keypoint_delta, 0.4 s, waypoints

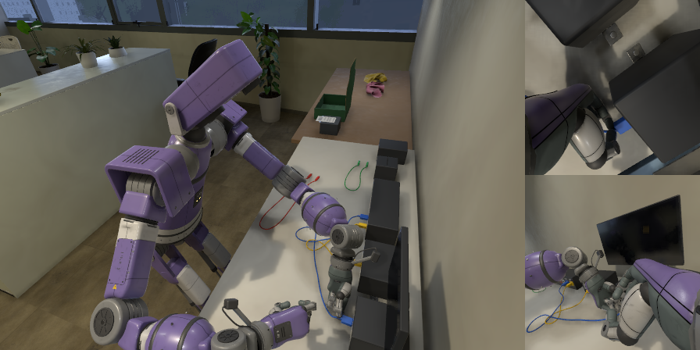R 42 677 422, 19 60 78, 97 -21 -8, 9, tips 17 30 107, 18 64 108, 6 44 74, -10 40 67. L 157 780 433, -35 32 -88, -12 -95 -29, 0, tips 16 -38 106, 19 -53 109, 7 -45 63, -10 -43 56. Base. Camera 817, -3 57 82, 100 6 0

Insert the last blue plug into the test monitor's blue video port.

R499501499499500501508498499t500500500i500500500m500500500r500500500 L511500500502500500502500500t504481488i505518485m500500500r500500500 B500500500
